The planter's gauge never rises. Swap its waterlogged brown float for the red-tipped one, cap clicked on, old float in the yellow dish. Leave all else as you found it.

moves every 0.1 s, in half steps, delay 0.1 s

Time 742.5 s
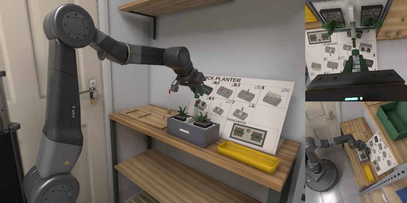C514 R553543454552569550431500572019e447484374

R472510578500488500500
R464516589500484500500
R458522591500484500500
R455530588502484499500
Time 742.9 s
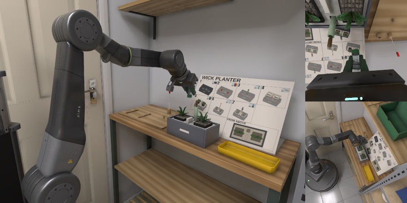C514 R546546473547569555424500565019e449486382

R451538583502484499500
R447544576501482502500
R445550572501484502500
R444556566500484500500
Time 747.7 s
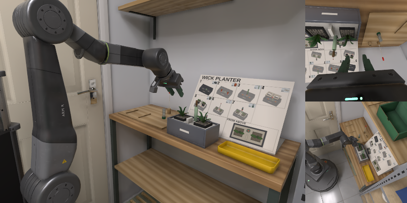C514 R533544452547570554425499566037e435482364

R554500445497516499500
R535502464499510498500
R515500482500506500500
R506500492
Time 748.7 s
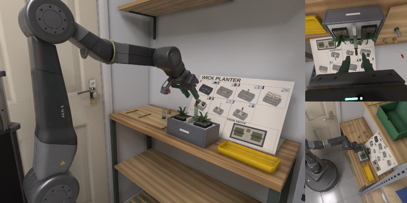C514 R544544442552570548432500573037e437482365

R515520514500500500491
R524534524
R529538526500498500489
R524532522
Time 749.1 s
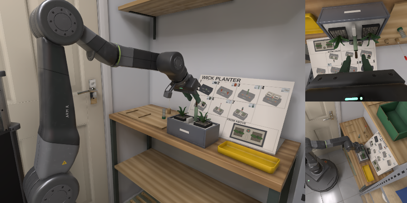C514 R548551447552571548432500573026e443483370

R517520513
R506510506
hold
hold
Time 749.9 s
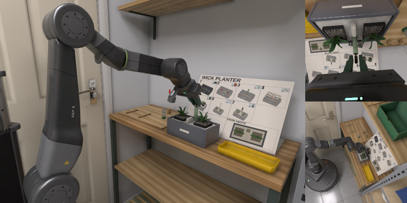C514 R551554449552570548431501573009e446484373

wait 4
R499484498
R499464498
R499438496
R499416496
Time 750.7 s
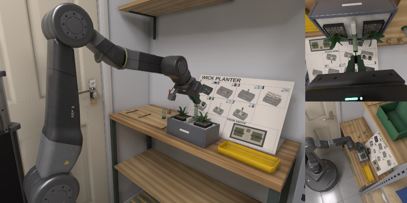C514 R551549449552570548431501573008e444484372

R499406498
R499406498
R497406499
R497410499
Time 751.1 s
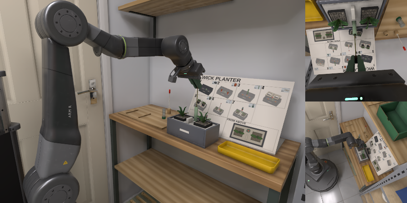C514 R551529449552570548432501573008e442483370

R499430498
R499454498
R502478499
R500492500
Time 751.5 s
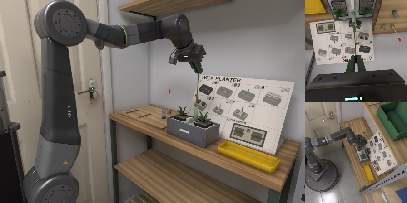C514 R551516449552570548431501573008e443483370

hold
hold
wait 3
R499490492497496497500
R502484487492488494500
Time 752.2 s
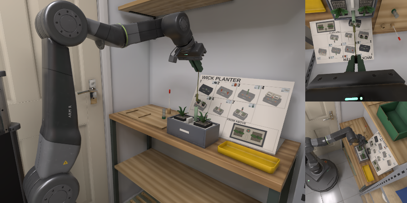C514 R551516449552570548431501573008e443483370

R506478479485480492500
R509480474480474490500
R511490467477472488500
R511502463477472486500
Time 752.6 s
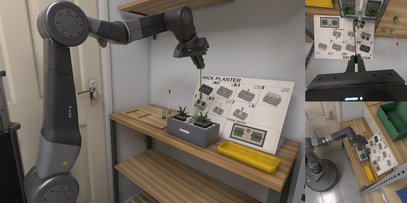C514 R552511444549573548421514560008e444483370

R514514460477472486500
R514522458477472488500
R515530455477472488500
R515536455479472488500
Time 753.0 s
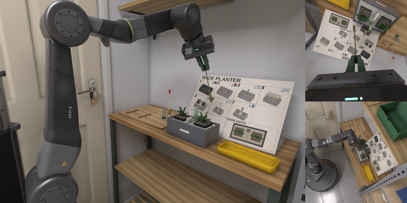C514 R555515436546576545413530538008e446484369

R516542453477472486500
R516544451477472486500
R516548451477472488500
R518552450477472488500
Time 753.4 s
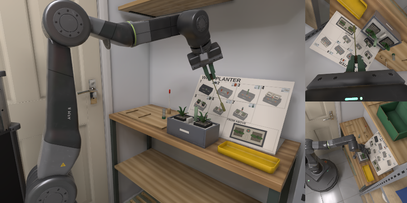C514 R559525426544579542411543513008e447484368

R519556448477472486500
R517558448479472486500
R517560448477472488500
R519562448477474488500
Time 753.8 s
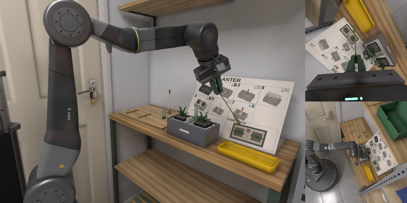C514 R563537415543582538415551486008e449484367

R520564445477474486500
R520566445477472486500
R520568443477472488500
R518568446479474488500
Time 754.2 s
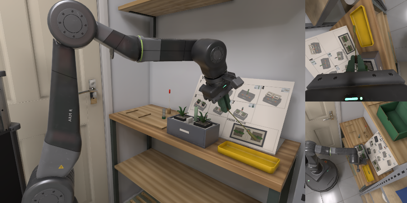C514 R568552404543584533426554460008e454485367

R514552458484480490500
R510536472489486493500
R503518484492492496500
R500504494
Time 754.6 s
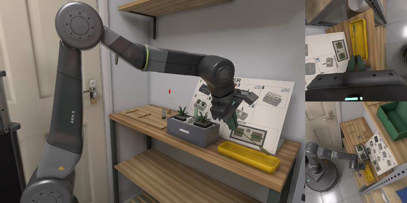C514 R571562396544585530436553445008e457486367

hold
hold
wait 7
R499512498502498499509
R499528498500496500500
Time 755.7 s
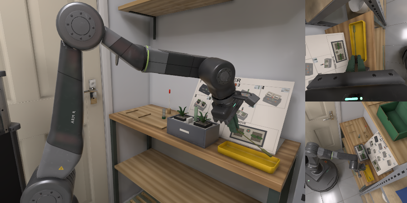C514 R571562396544585530436553444008e457486367

R500542500498496501500
R502544508495498504500
R505538522490500514500
R505530536481500521500
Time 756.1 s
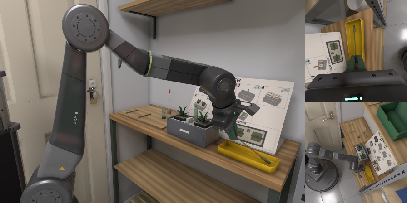C514 R571570396542586529437551442009e460487368

R506530538474500525500
R505532536475500527509
R505536530475500527500
R502540527475500527500
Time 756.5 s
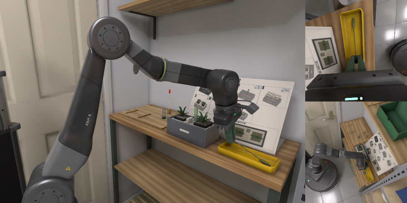C514 R573578405524596512429526435009e475494379

R500544521477500526500
R499542515480500523500
R498532507488500514500
R499522503496500506500
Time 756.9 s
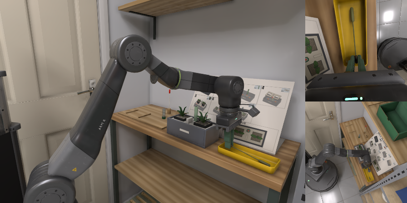C514 R574588409506600496426501432009e486502387

R497510499
R497504499
hold
hold
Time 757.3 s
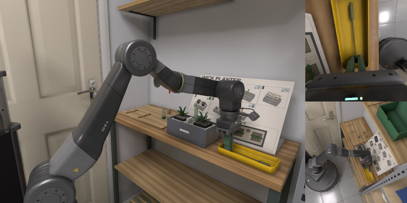C514 R573590409505600495426500432009e486502387

R497498499500500500515
hold
hold
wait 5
R499482498502502499500
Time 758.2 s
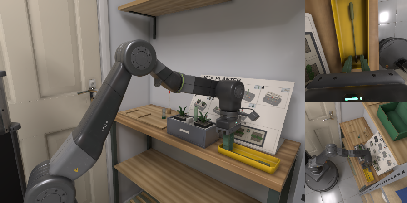C514 R573590409505600495426500432024e486502387

R498462501504506501500
R497434503509510501500
R494412508513514502500
R488398516515518501500
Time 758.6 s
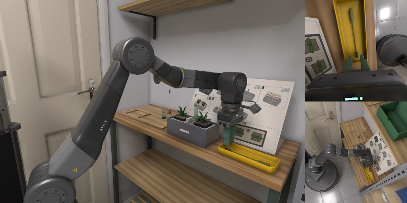C514 R573580410504600499423502436024e485501386

R483396526518520503500
R479400538520522504500
R475406548522524503500
R468418563522526503500
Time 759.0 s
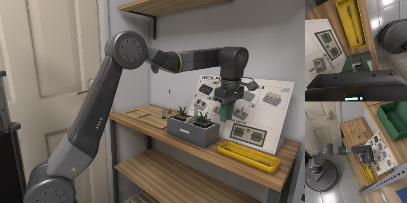C514 R569556418503599514412509453024e479497383

R459432576525528505503
R454452586525526505500
R451464591524526503504
R448476594522526503500
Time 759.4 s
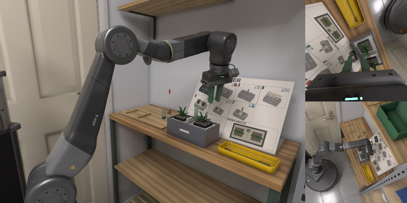C514 R561545437505595530405513473024e471494384

R449482596522526503506
R449488598522524503500
R449490596522524503500
R449494596522524503500
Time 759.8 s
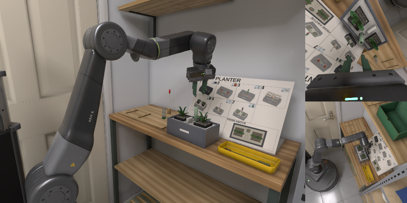C514 R550542458510590544401513494030e464491386

R451496596522524503504
R451498596522522503500
R451500596521522502500
R451500596520524502500
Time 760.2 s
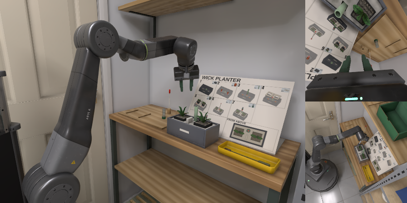C514 R541542477515583554401511511034e459490388

R451502596520524502504
R451504596522522503500
R452504593522520503500
R455504590520520502500
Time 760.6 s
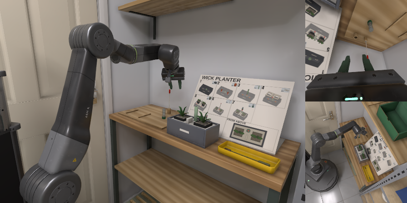C514 R531543498523575562405506529038e454490393

R457504583517520501500
R466502563513516502500
R479500538509510501503
R491498518
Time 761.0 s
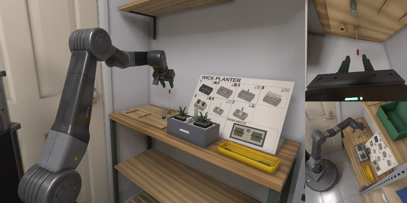C514 R522544515531568566409500542038e450493401

hold
hold
R499500498502500499500
hold
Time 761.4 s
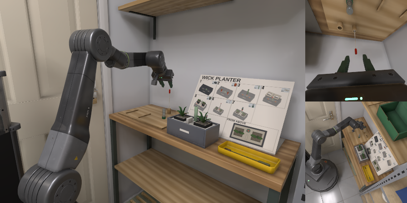C514 R522544516532567567410500543041e450493401

hold
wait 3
R501498496
hold
R501498497
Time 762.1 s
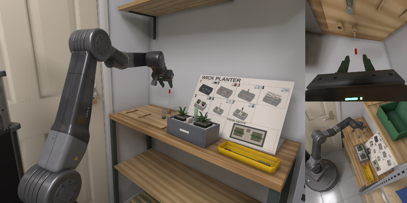C514 R522544516532567567410500543041e450493401

hold
hold
R504510507500500500497
R511522520500500500487
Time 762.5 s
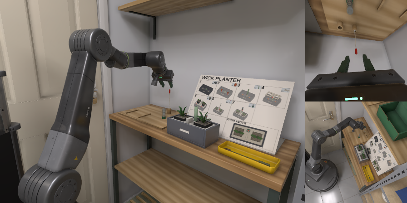C514 R522545516532567567410500543041e451493402

R517536534
R519540540500500500485
R517534532
R511520522
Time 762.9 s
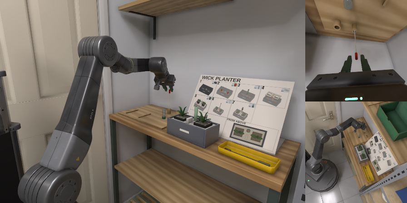C514 R526552523532568566410500543026e454497409

R505508509
R501502502
hold
R499498498500500500474
R499498498
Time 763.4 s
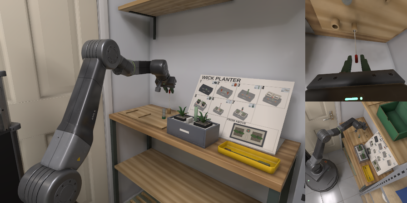C514 R527554526532568567410500543026e455500412

hold
hold
hold
hold
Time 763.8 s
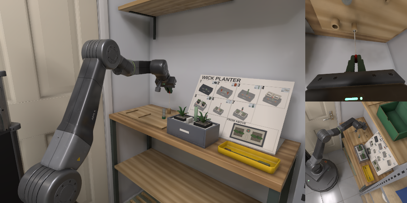C514 R527554526532568567410500543008e455500412

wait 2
R499486498
R499470498
R499452498
R499442498
R499448498
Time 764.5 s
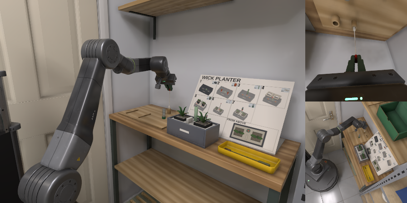C514 R527547526532568566410500543008e455499411

R499462498
R499480498
hold
hold
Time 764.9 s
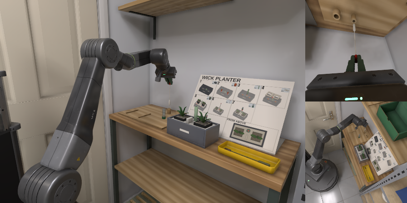C514 R527540526532568566410500543008e455499411

hold
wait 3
R503492484500502500500
R510486465500504500500
R518476440502508499500
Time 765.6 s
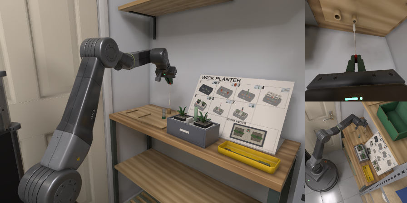C514 R528539522533568566410500544008e454497408

R526470418500512500500
R530464404500514500500
R529464400500514500500
R531462400498514501500
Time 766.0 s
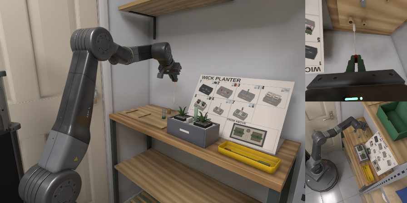C514 R534532503539567563415500552008e451491395

R531462400498514501500
R532464402500514500500
R529464400500514500500
R529462400498514501500
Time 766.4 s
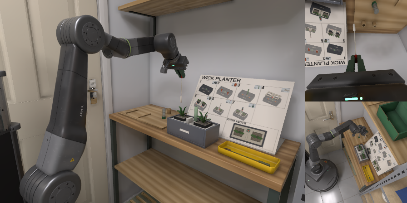C514 R540524482545567559420500561008e448486383

R531462400498514501500
R531464400500516500500
R529464400500516500500
R528470405500514500500
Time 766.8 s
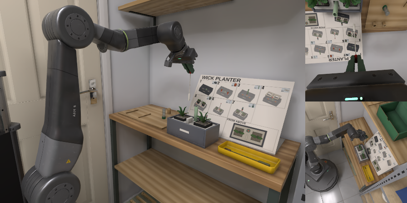C514 R547517461551567554428500569008e444484373

R527480414500512500500
R518502444500508500500
R505518475
R501520496
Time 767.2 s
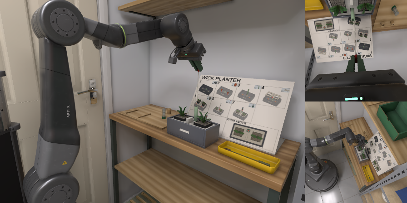C514 R551517449554567551432499573008e442483369

hold
hold
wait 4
R499508496
R499518496
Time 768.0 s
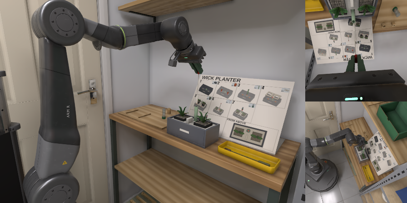C514 R551518449554567551432500573008e441483369

R499518496
R499514498
R499512498
R499510498
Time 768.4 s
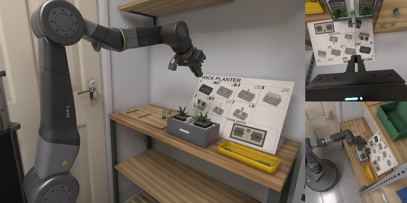C514 R551522448554567551432500573008e441483369

hold
hold
hold
R497512499
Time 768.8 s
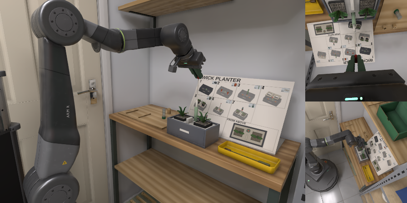C514 R551523448554567551432500573008e441483369

R497530499
R499550498
R499568498
R500578500
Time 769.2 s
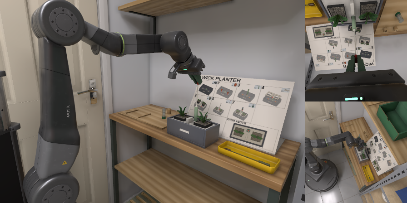C514 R551533449554567551432500573008e442483369

R500578500
R497572499
R497564499
R499546498
